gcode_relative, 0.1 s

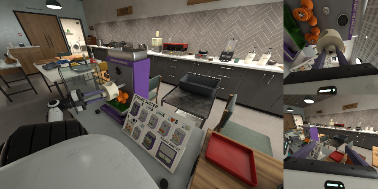R 334 -289 503, 58 81 -11, 79 -59 -15, 128. L 235 690 284, 99 -11 1, -1 2 100, 43. Base. Head 55 31. Camera 122 74 629, 49 70 -52, 82 -58 0

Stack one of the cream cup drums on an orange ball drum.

T2 G91 G1 X5.9 Y1.4 Z0.2 A0.0 B0.0 C0.0 S31.0
